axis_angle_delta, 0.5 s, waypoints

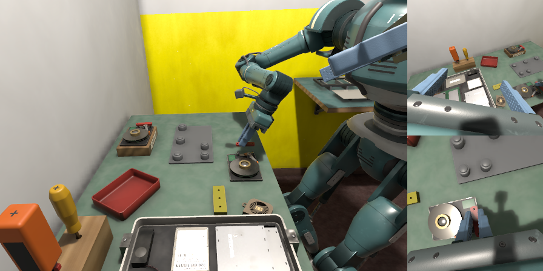R 401 -102 60, 44 -10 -89, -22 -97 0, 13. L 432 269 381, 81 -36 -46, -53 -78 -33, 110. Base. Camera 657 532 461, -17 -86 -49, -98 22 -3

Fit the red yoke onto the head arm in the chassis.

right position: -0.1 0.5 -0.3; rotation: 0.32 0.60 -0.73 0.2; gripper: 0.0
left position: 0.0 0.0 0.0
